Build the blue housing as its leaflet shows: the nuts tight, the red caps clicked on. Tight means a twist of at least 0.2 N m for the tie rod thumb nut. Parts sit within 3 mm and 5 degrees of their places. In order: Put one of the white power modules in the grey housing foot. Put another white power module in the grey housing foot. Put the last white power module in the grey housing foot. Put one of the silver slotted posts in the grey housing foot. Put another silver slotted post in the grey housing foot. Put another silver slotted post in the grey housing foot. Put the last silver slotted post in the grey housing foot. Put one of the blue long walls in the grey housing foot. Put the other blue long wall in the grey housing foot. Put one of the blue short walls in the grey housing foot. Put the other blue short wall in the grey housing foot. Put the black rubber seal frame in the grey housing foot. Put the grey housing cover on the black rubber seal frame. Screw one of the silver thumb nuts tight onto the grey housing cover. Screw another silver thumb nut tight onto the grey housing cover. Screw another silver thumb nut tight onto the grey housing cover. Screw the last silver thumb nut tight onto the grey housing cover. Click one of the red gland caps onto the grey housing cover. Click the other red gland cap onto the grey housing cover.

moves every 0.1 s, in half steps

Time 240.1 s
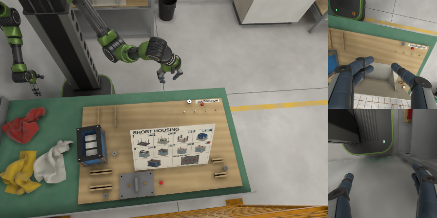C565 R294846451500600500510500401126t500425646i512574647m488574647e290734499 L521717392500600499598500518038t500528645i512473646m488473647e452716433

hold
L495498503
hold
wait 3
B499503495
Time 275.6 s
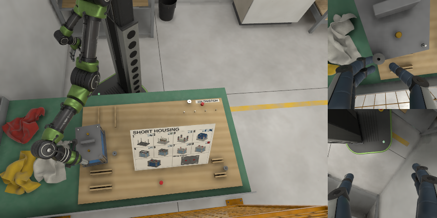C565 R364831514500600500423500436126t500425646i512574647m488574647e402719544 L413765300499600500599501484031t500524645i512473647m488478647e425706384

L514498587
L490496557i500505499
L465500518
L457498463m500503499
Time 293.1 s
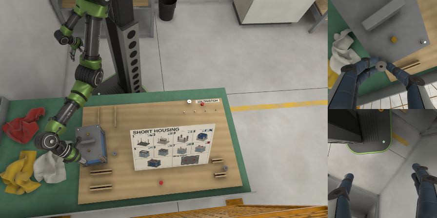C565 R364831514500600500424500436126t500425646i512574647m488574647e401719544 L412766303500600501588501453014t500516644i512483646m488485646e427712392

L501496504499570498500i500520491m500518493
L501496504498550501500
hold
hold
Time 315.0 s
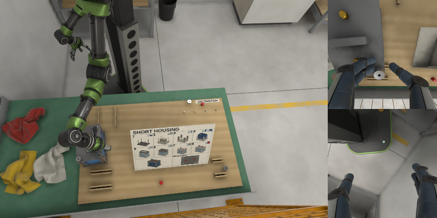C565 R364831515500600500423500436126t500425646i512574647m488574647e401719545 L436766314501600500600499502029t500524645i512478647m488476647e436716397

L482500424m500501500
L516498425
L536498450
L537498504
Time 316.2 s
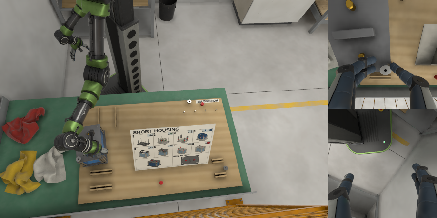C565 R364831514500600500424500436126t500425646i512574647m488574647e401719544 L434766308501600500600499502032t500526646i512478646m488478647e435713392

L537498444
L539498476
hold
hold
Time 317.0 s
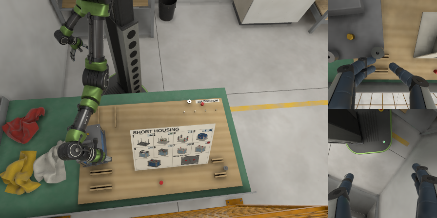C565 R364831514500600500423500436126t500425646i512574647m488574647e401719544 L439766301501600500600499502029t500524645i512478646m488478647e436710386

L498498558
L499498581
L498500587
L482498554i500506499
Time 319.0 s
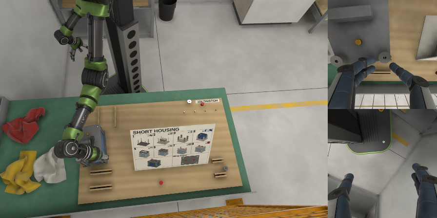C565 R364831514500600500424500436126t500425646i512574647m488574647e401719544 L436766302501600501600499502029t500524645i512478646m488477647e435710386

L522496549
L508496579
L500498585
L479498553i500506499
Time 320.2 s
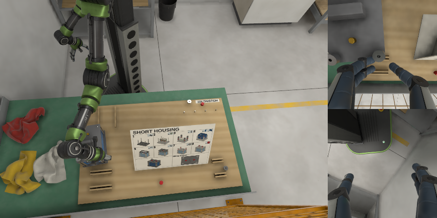C565 R364831514500600500423500436126t500425646i512574647m488574647e401719544 L438766302500600500600500502030t500524645i512477647m488477647e436712389

L500498588
L480498555i500506499m500501500
L465500513i500502500
L465498457m500504499
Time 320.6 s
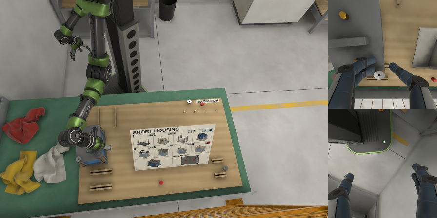C565 R365831515500600500424500436126t500425646i512574647m488574647e401719545 L436766314501600500600499502029t500524645i512478647m488476647e436716398

L482500421m500501500
L516500425
L537496447
L537498504
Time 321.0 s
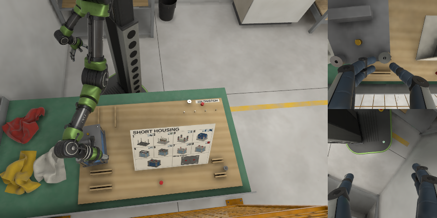C565 R364831514500600500424500436126t500425646i512574647m488574647e401719544 L436766302501600501600499502029t500524645i512478647m488477647e435710386

L521496548
L508496579
L500498588
L480498555i500506498
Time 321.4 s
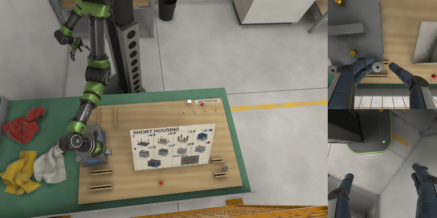C565 R364831514500600500423500436126t500425646i512574647m488574647e402719544 L438766309500600499600500502032t500524645i512475648m488474648e437715396

L464500516i500502499m500506498
L467498475m500504499
L486500457
L509500467
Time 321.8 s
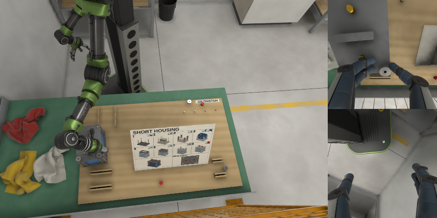C565 R365831514500600500424500436126t500425646i512574647m488574647e401719545 L434766311501600500600499502029t500524645i512478646m488478646e435714394

L519498482m500499500
L517496496i500499500m500499500
hold
hold
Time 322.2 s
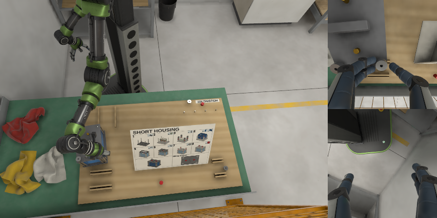C565 R365831514500600500424500436126t500425646i512574647m488574647e401719545 L437766308501600500600499502029t500524645i512478646m488477647e436714392

hold
hold
Lt500496500i500504500m500504500
Lt500495500m500505500
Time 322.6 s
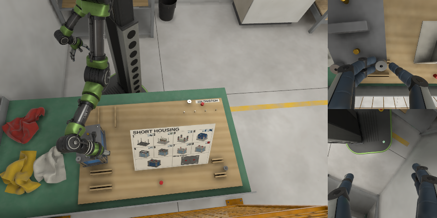C565 R364831514500600500423500436126t500425646i512574647m488574647e401719544 L436766308501600500600499502026t500522645i512479646m488479647e436714392

Lt500495500i500504500
Lt500495500i500505500m500505500
Lt500495500i500502500m500505500
Lt500500501i500499500m500505500
Lt500495498i500505499m500504499
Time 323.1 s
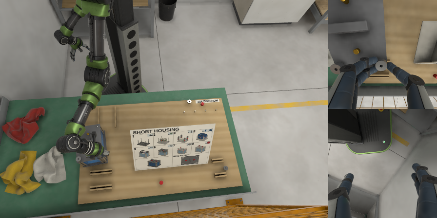C565 R364831514500600500423500436126t500425646i512574647m488574647e401719544 L436766308501600500600499502019t500518646i512480647m488483647e436714392

Lt500486493i500513495m500510495
Lt500484493i500514495m500511495
Lt500484493i500513495m500512495
Lt500482492i500515495m500514495
Lt500480490i500517493m500516493
L500496503500504500500t500478489i500518493m500518493
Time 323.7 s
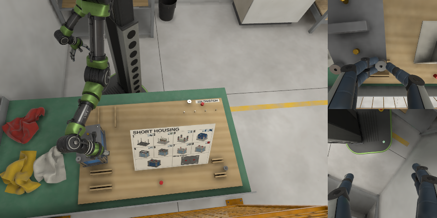C565 R364831514500600500424500436126t500425646i512574647m488574647e401719544 L437766308501600500600499502015t500515644i512483646m488484646e436714392

L500496503500524500500t500477488i500519492m500519492
L498496501500548500500
L498496501500566500500
L498496501498572501500
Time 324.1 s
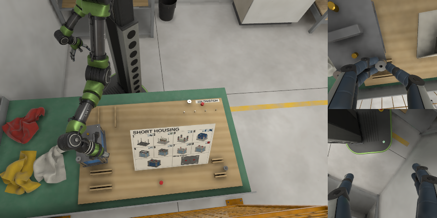C565 R365831514500600500424500436126t500425646i512574647m488574647e401719545 L437766308500600501598500480014t500515644i512483646m488485646e436715396

L500496503498574501500
L500496503497570500500
L500496503499550498500
hold
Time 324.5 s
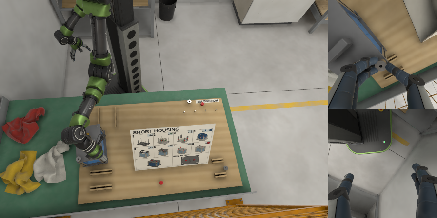C565 R364831514500600500424500436126t500425646i512574647m488574647e401719544 L436766307500600500582500443013t500515644i512483646m488486646e438718402

hold
hold
hold
L501496504500530500500
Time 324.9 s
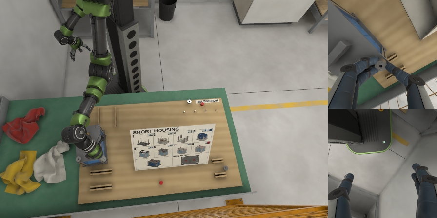C565 R364831514500600500423500436126t500425646i512574647m488574647e401719544 L436766307500600500580500440013t500515644i512483646m488486646e438719402

L500496503500552500500
L500496503500550500500
L501496504
hold
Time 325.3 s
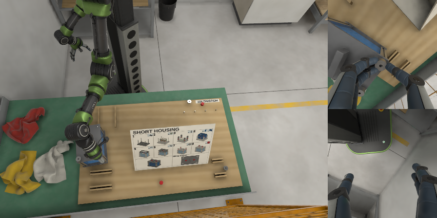C565 R364831514500600500423500436126t500425646i512574647m488574647e401719545 L436766307500600500564500423013t500515644i512483646m488486646e439720405

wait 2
Lt500488495i500511496m500509496
Lt500501500i500501500m500501500
Lt500501500i500499500m500499500
Lt500502500i500498500m500497500
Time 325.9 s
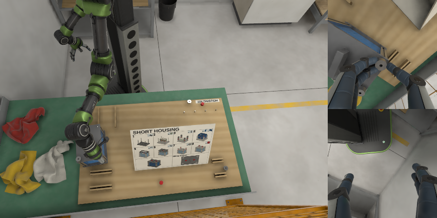C565 R364831514500600500423500436126t500425646i512574647m488574647e401719545 L436766307500600500564500423017t500517645i512481647m488485646e439720405

Lt500503500i500497500m500496500
L501498504500502500500t500508500i500492500m500490500
L501498504t500516501i500487500m500482500
Lm500482500
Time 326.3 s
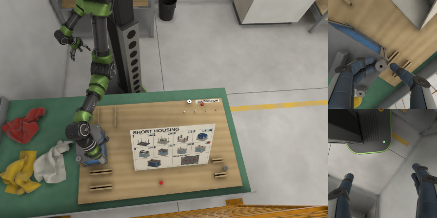C565 R365831514500600500424500436126t500425646i512574647m488574647e401719545 L436766308500600500563500422040t500528645i512471647m488472646e440720406

Lm500491500
Lt500503500m500498500
hold
L501498502
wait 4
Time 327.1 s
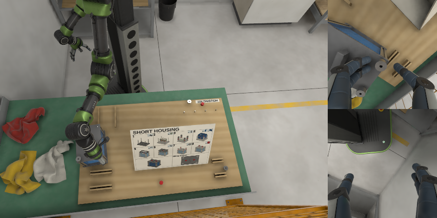C565 R364831514500600500424500436126t500425646i512574647m488574647e401719544 L436766307500600500563500422050t500534645i512467647m488466646e440720406

L501480504500498500500
L506450508498492501500
L518436516497476500500
L535448531497454500500
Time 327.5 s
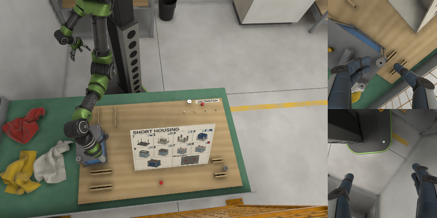C565 R364831514500600500424500436126t500425646i512574647m488574647e401719544 L438759309500600499569499428050t500534645i512467647m488467646e440720405

L548476543497434500500
L555496548496424501500
L555510548496422501500
L554518547494422502500
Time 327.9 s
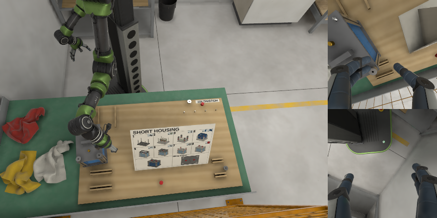C565 R364831514500600500424500436126t500425646i512574647m488574647e401719544 L447758316500600496593499464050t500534645i512467647m488467646e441721408

L548528546494422502500
L541538544493420503500
L534548542493422503500
L529556538489422506500
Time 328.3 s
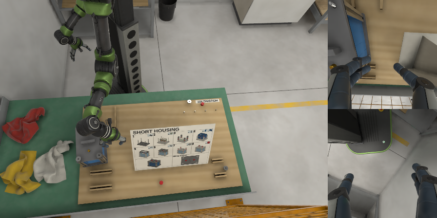C565 R364831514500600500424500436126t500425646i512574647m488574647e401719544 L454765323500600491599501511050t500534645i512467647m488467646e443722411

L527560533488422507500
L526564528485422510500
L527566524482424510500
L525564521480426511500
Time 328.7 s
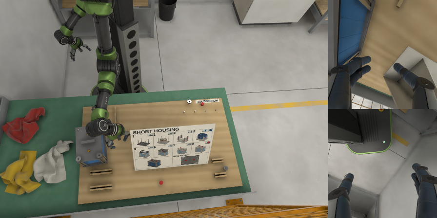C565 R364831514500600500424500436126t500425646i512574647m488574647e401719544 L458777328501598482584509554050t500534645i512467647m488467646e444723414

L522558521480426514500
L516548520477426516500
L513538523478426518500
L509526524478426520500
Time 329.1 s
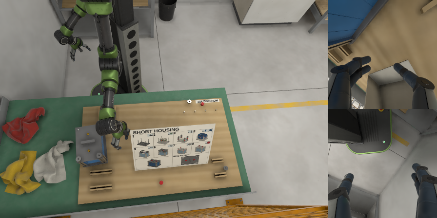C565 R365831514500600500424500436126t500425646i512574647m488574647e401719544 L461785331502595470551524582050t500534645i512467647m488467646e446724418

L503516523479426522500
L500510526483426524500
L493504526485426525500
L490502529489428527500
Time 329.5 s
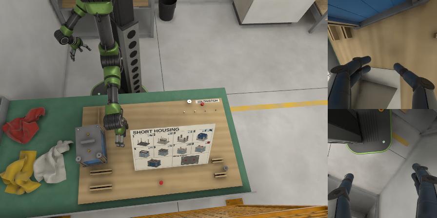C565 R365831514500600500424500436126t500425646i512574647m488574647e401719544 L461787334504592462507538592050t500534645i512467647m488467646e446725424

L487500531491428528500
L485500533497428528500
L482500538501426530500
L480500539506426529500
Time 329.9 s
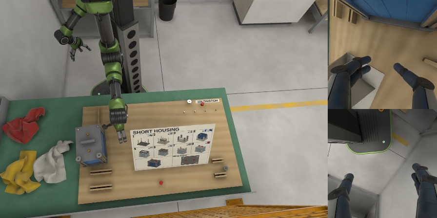C565 R364831514500600500424500436126t500425646i512574647m488574647e401719544 L458787340506592462461537584050t500534645i512467647m488467646e446725430

L481500544510426528500
L484500549514428527500
L486498555519428526500
L490494560523428525500
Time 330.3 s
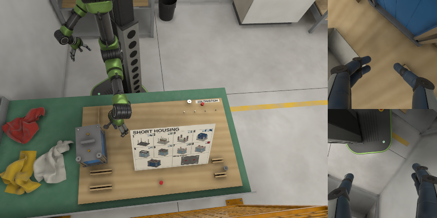C565 R364831514500600500424500436126t500425646i512574647m488574647e401719544 L455787349505596473424521561050t500534645i512467647m488467646e445726436

L493490565525428521500
L496486571526430520500
L497484572525432515500
L499482568523438512500
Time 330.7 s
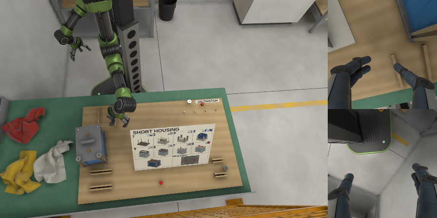C565 R365831514500600500424500436126t500425646i512574647m488574647e401719544 L454785361502599490404505526050t500534645i512467647m488467646e443725443

L500484560520446509500
L501486548518456506500
L501490536513468503500
hold
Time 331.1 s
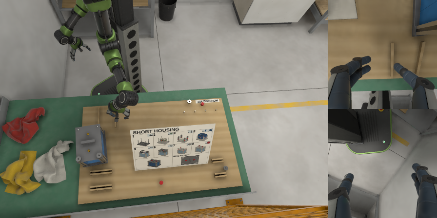C565 R364831514500600500424500436126t500425646i512574647m488574647e401719544 L454783369500600500400500501050t500534645i512467647m488467646e440725449

hold
hold
L500500500500500500500
hold
B497503504
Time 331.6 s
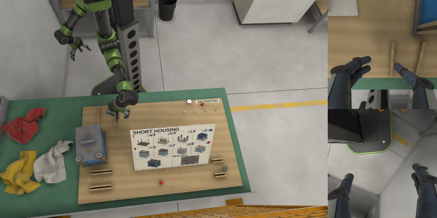C565 R365831514500600500424500436126t500425646i512574647m488574647e401719544 L454782370500600500400500500050t500534645i512467647m488467646e440725449

B487510518
B475520536
L511500501 B464528550
B459532556
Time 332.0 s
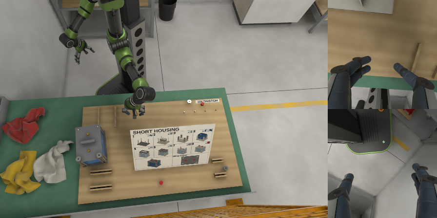C565 R376831508500600500431500427126t500425646i512574647m488574647e408718543 L481782374500600500401500489050t500534645i512467647m488467646e455725451

B460531555
B468525545
B480515528
B491507514
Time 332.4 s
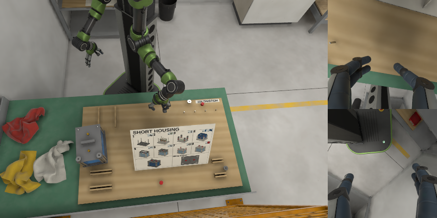C565 R392830504499600500440499420126t500425646i512574647m488574647e420719541 L512783383499600500403499478050t500534645i512467647m488467646e478725457

B491510516
B483521531
B473532547
B467539556
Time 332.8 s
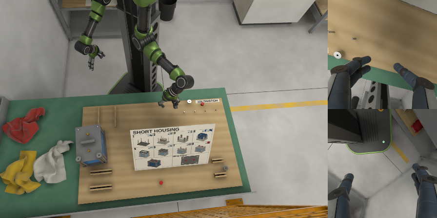C565 R400831497501600500448501414126t500425646i512574647m488574647e426719539 L532782389501600500405501468050t500534645i512467647m488467646e491725460

B466540556
B471534548
B481522532
B492508514
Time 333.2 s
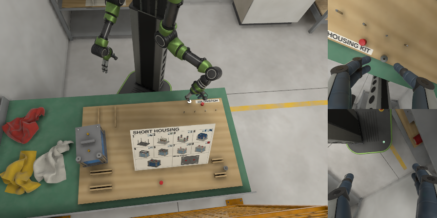C565 R421830494499600500459499409126t500425646i512574647m488574647e439719536 L565783402498600500410499457050t500534645i512467647m488467646e514725467

hold
hold
hold
hold
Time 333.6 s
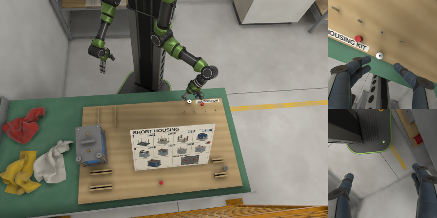C565 R417831493501600500459500409126t500425646i512574647m488574647e438719536 L560782401500600500410500457050t500534645i512467647m488467646e514725467

hold
hold
hold
hold
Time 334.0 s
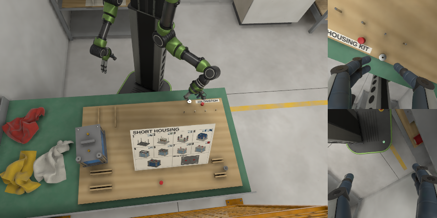C565 R419830493500600500459500409126t500425646i512574647m488574647e439719536 L563783402499600500410500457050t500534645i512467647m488467646e515725467

hold
hold
hold
L502502501
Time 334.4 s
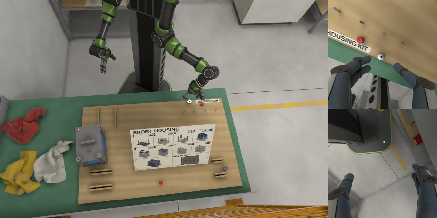C565 R418831493500600500459500409126t500425646i512574647m488574647e438719536 L562782402500600500410500457050t500534645i512467647m488467646e514725467

L499508506
L496514509
L496524509
L497532505
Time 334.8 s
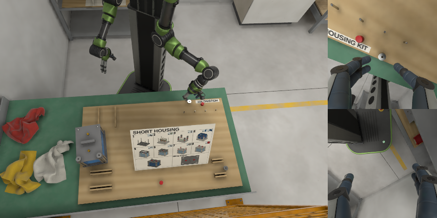C565 R418831493500600500459500409126t500425646i512574647m488574647e438719536 L562785403500600500410500457050t500534645i512467647m488467646e514725468

L499530502
L500522500
L500512500
hold
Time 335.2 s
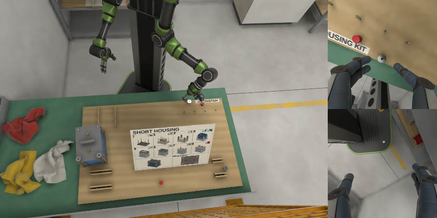C565 R418831493500600500459500409126t500425646i512574647m488574647e438719536 L562789403500600500410500457050t500534645i512467647m488467646e514725468

hold
hold
L499514502t500496500i500504500m500504500
L499528502t500495500i500505500
L499542502t500495500i500505500m500505500
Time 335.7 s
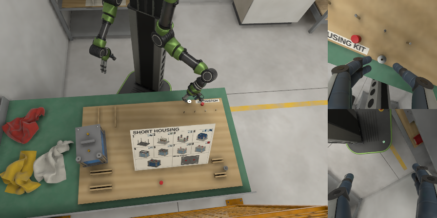C565 R418831493500600500459500409126t500425646i512574647m488574647e438719536 L561791403500600500410500457045t500531645i512469647m488469646e514725468

L499546502t500495500i500505500m500505500
L500542500t500495500i500505500m500505500
L500532500t500495500i500505500m500505500
L500520500t500495500i500505500m500504500
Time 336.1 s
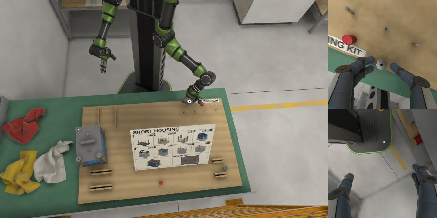C565 R418831493500600500459500409126t500425646i512574647m488574647e438719536 L561799403500600500410500457033t500525645i512475647m488475646e515725467

L500514502t500495500i500505500m500504500
Lt500495500i500505500m500504500
Lt500495500i500505500m500504500
Lt500495500i500505500m500504500
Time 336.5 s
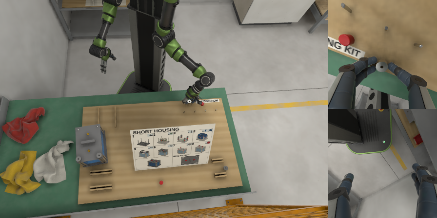C565 R418831493500600500459500409126t500425646i512574647m488574647e438719536 L561800403500600500410500457023t500520646i512481647m488479646e515725467

Lt500495500i500505500m500504500
L500500500t500495500i500505500m500504500
Lt500499500i500501500m500505500
Lt500495498i500503499m500502499
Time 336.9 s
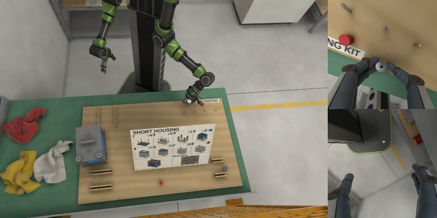C565 R418831493500600500459500409126t500425646i512574647m488574647e438719536 L561800403500600500410500457018t500518646i512484647m488482647e515725467

Lt500491496i500506497m500505498
Lt500487495i500509497m500507497
Lt500489496i500508497
hold
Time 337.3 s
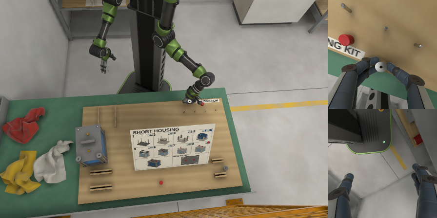C565 R418831493500600500459500409126t500425646i512574647m488574647e438719536 L561800403500600500410500457016t500516645i512484646m488483646e515725467

Li500509497
hold
hold
L500500500
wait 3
L498466499
